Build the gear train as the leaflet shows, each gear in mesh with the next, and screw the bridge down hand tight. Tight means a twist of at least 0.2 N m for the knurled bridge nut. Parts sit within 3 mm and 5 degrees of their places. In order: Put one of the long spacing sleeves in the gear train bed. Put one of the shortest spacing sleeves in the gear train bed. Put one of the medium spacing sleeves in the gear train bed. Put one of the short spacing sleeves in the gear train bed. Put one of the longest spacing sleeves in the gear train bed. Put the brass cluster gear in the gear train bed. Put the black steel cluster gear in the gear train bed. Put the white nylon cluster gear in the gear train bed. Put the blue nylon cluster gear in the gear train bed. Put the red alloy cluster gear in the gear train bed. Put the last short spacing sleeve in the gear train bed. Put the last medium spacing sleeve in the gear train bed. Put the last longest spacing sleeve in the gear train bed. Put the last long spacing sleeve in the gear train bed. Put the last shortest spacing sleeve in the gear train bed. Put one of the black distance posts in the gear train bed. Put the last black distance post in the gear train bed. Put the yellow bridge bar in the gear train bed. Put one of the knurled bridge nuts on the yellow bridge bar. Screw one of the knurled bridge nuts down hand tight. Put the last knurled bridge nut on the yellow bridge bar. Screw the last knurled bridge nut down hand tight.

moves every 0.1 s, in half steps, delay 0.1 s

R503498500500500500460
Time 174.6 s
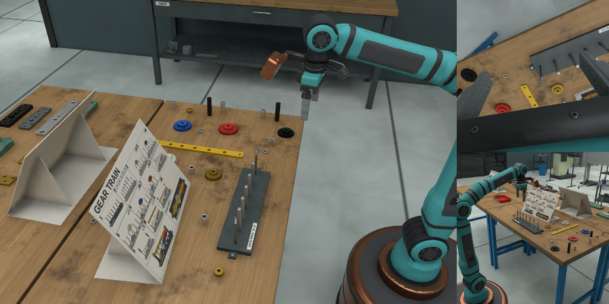C537 R560665516500600500460500408110

R499508520500502500460
R492522551500504500460
R484542589500508500468
R478554618500512500500
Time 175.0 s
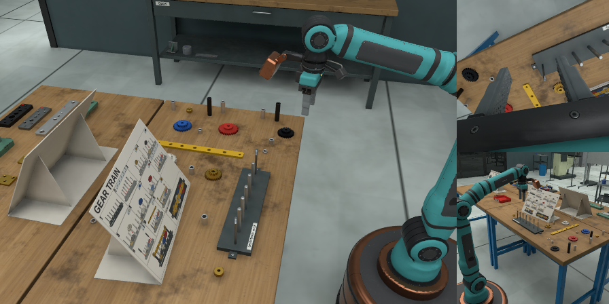C537 R558669522500600500458500409044

R475562635500514500500
R474566643501516501500
R472564646501516501500
R473562648501518501500
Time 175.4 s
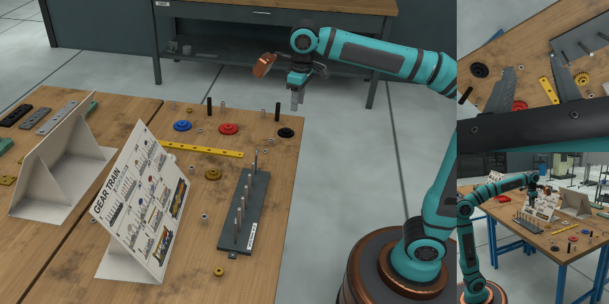C537 R553680546500600499450499413044

R473560648503518500500
R473560648503520500500
R473558648503520500500
R474556649500520500500
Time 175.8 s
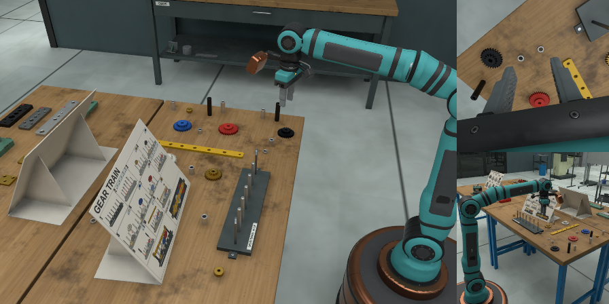C537 R548690571500600499440500420044

R474558649500520500500
R473560648503520500500
R473564645503520500500
R474568643503520500500
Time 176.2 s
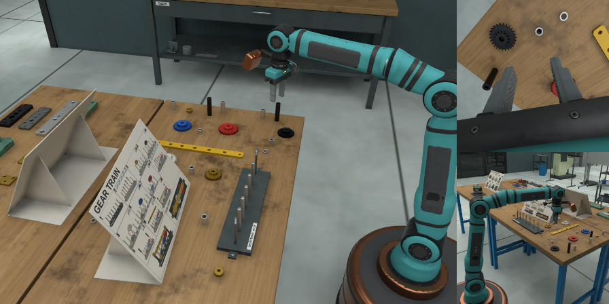C537 R544701596500600499431499427044

R475574641503520500500
R476580636503518500500
R477586625503516500500
R480590614501514501500
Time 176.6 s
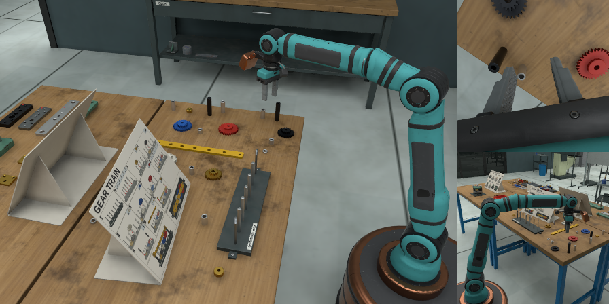C537 R539714620500600499424500435044

R484586591501510501500
R489574567501508501500
R493550539
hold
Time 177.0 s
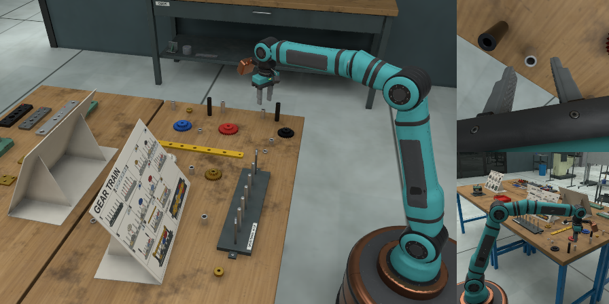C537 R537728633500600499420499440044

hold
R501498499501500499500
hold
hold
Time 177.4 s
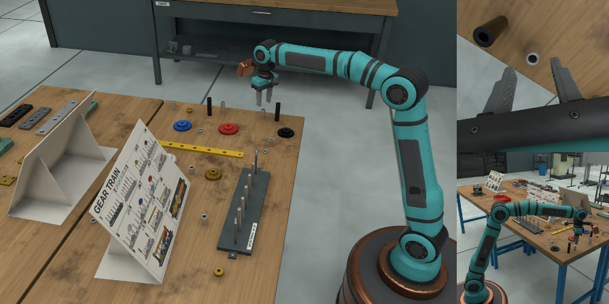C537 R537729634500600500420500440044

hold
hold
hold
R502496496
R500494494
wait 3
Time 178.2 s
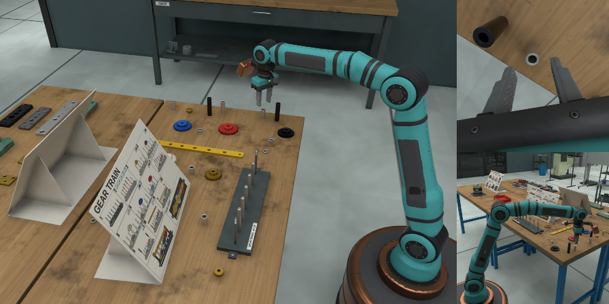C537 R537729634500600500420500440044

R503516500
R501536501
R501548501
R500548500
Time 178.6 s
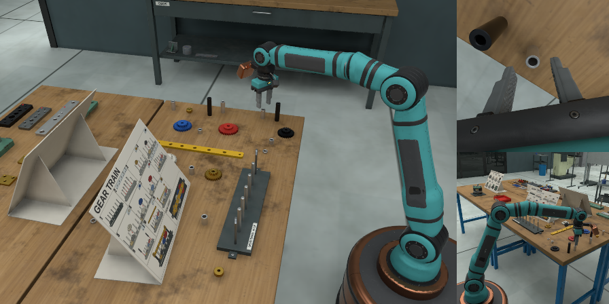C537 R537734634500600500420500440044

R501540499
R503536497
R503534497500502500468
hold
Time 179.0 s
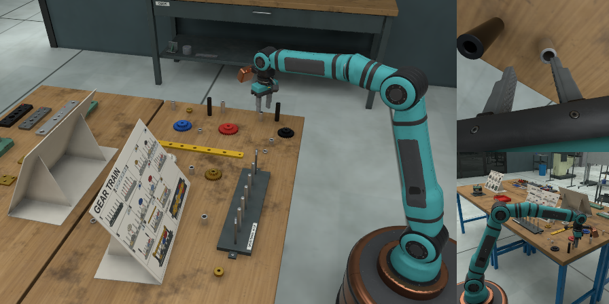C537 R537736634498600499420498440041

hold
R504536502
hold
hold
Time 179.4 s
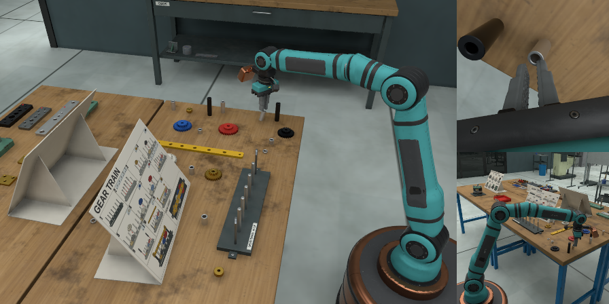C537 R537736634498600499420498441012

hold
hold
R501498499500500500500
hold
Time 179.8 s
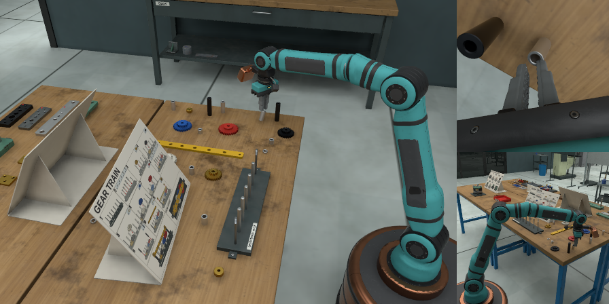C537 R536736634498600499420498441012

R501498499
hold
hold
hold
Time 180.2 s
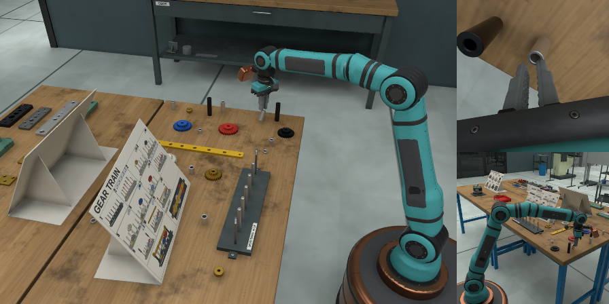C537 R536736635498600499419497441012

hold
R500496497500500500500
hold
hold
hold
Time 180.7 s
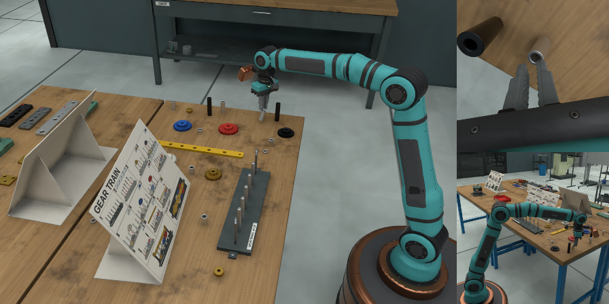C537 R536736635498600499419497441012

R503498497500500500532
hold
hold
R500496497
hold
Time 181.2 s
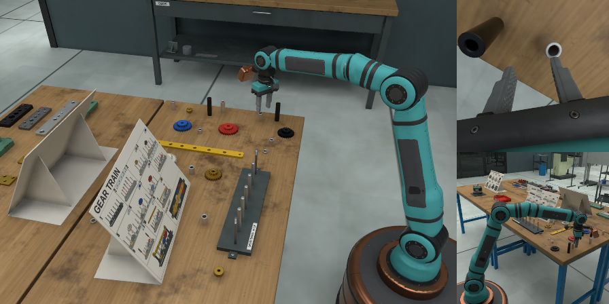C537 R537736635498600499419497441044

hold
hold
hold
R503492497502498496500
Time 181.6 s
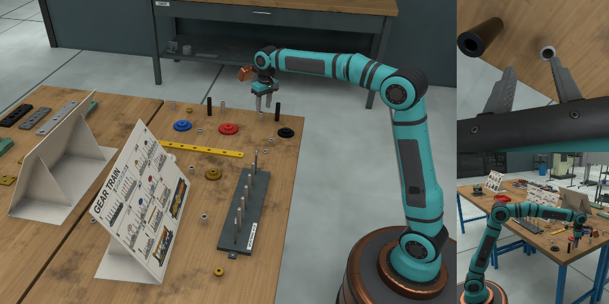C537 R536736635498600499419497441044

R504484496503498494500
R502466496
R502454496
R500458497
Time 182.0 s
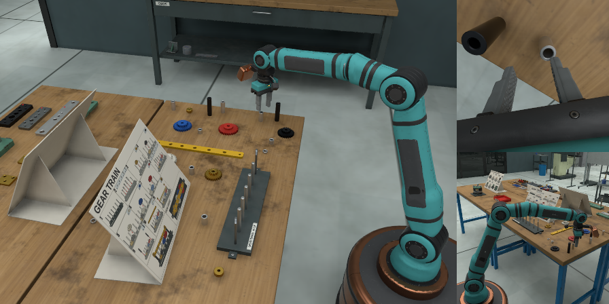C537 R537733634500600500420500440044

hold
hold
R501498499
hold
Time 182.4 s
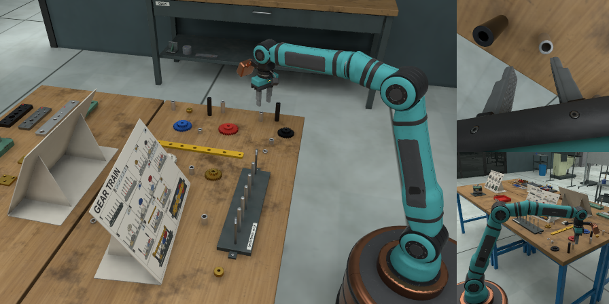C537 R537729634500600500420500440044

R500498494
R491506476
R482516457
R483522458
R493522474
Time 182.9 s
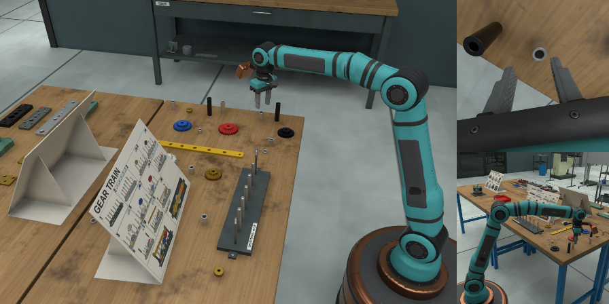C537 R534731629500600500420500440044

R500516492
R503510497
R501514499
R500526497
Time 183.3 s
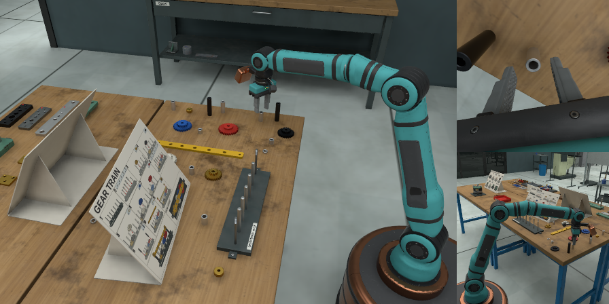C537 R534734629500600500420500440044

R500536497
R500536497
R501524499
hold
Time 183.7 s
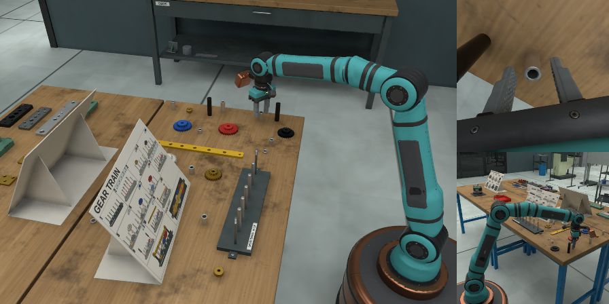C537 R534741629500600500420500440044

hold
R500496497501500501468
hold
hold
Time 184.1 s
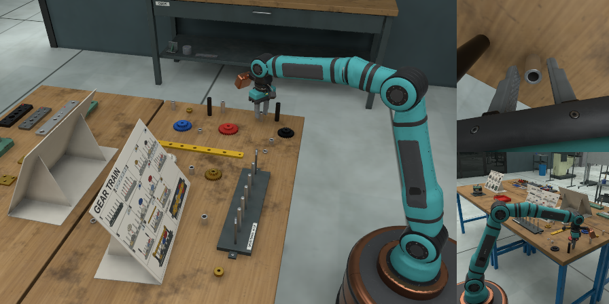C537 R534741629500600500420500440019

hold
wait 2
R498474483500500500490
R494450462
R487428424
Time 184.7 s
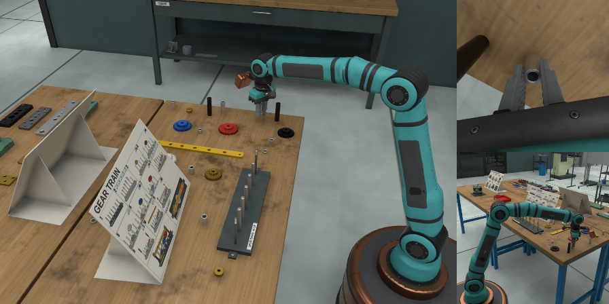C537 R534738627500600500420500440019

R482424392500502500500
R477426369
R476430359
R476434356499502501500
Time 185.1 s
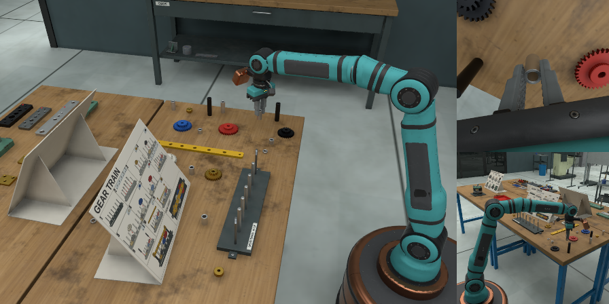C537 R530726607500600501419500441019

R475436355499504501500
R476440353
R478440352499504499500
R479444351499504499500
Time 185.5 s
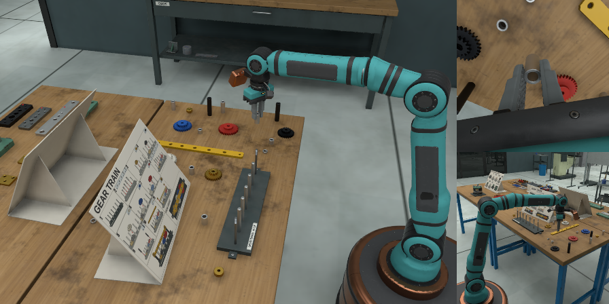C537 R526715582499600501418500442019

R479448351
R479452348499504501500
R479458348
R482462345499504501500
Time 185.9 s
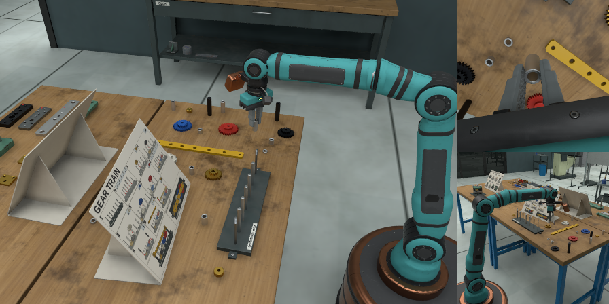C537 R522707557500600501417500444019

R482470345
R485480342497504500500
R488492342
R492506352497504500500
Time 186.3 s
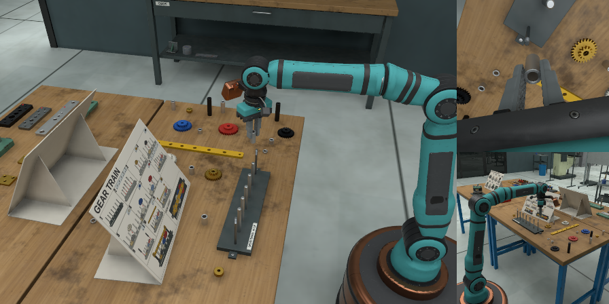C537 R519704530500600501416500446019

R494518364
R499524390
R501526415
R502518452
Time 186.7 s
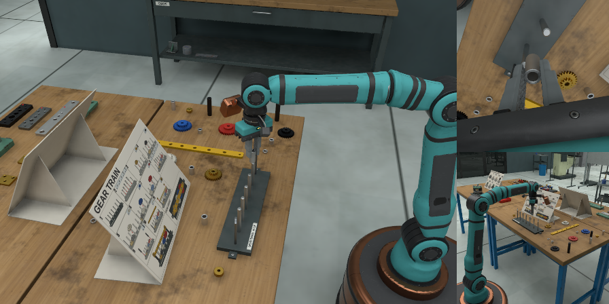C537 R518707509500600500415500447019

R502510479
hold
hold
hold
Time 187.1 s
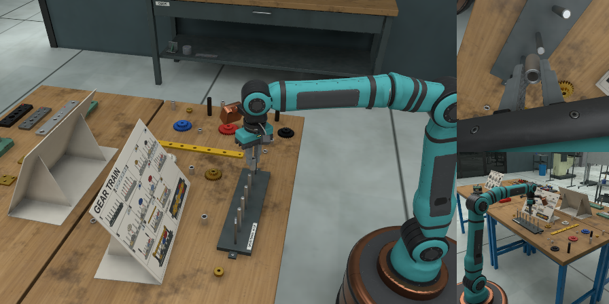C537 R518709507500600500415499447019

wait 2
R503496503
R504496504
hold
R503498503
hold
